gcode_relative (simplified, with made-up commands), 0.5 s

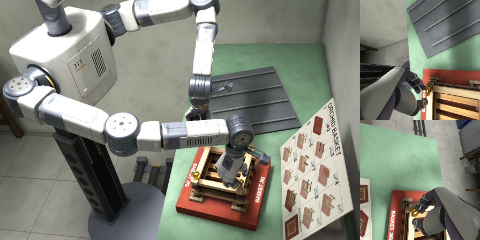R 674 -25 208, 13 46 -88, -36 -80 -47, 18, tips 15 31 124, 24 63 125, 6 64 125, -10 40 66, -21 39 60. L 485 102 208, 32 -35 -88, 68 -56 47, 17, tips 15 -31 124, 24 -63 125, 6 -63 125, -9 -40 65, -21 -39 59. Base. Camera 968 -679 1198, -43 57 -70, 86 49 -12

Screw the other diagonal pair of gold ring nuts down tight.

T1 G91 G1 X1.5 Y6.3 Z-8.6 A-0.2 B0.0 C56.3 S17.5
T2 G91 G1 X4.8 Y-3.9 Z-8.7 A-0.2 B0.1 C56.1 S17.0
T2 M100 (ring) 0.0 -0.2 1.2
